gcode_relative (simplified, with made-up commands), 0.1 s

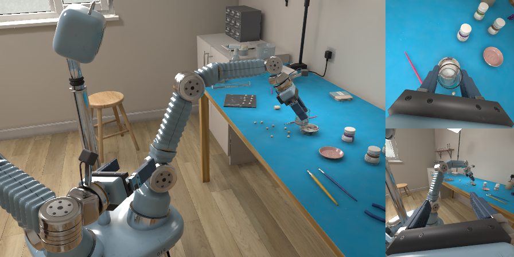R 362 -56 209, -44 90 -7, 87 44 22, 94. L 321 719 80, 52 33 -79, 53 -85 0, 50. Camera 961 -365 634, -69 57 -45, 65 76 -3

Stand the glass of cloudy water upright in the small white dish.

T2 G91 G1 X7.1 Y4.6 Z-1.9 A0.0 B0.0 C0.0 S40.4
